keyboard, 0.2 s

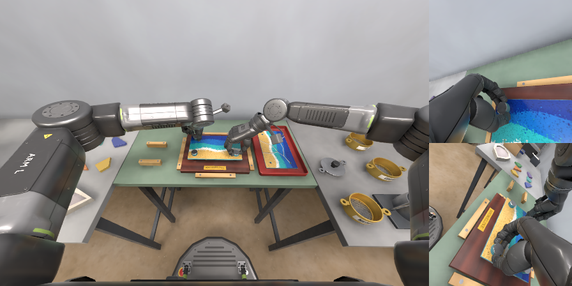R 88 457 354, 1 100 -1, -100 1 4, 17, tips 15 31 124, 24 63 125, 6 62 124, -10 40 63, -21 39 57. L -80 455 442, -1 100 -1, 51 0 -86, 18, tips 16 -29 125, 24 -61 126, 6 -63 126, -10 -40 66, -21 -39 60. Base. Head 0 46. Camera 521, 0 75 66, 100 0 0

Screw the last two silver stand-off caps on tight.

R> e13 x15 thumb 1 -1 0 index 0 -1 -1 middle 1 2 1 ring 0 0 -2 little 1 0 -2 L> a1 r1 e13 x17 thumb 1 -6 -2 index 0 5 -2 middle -1 3 -2 ring 0 0 -1 little 0 1 -1
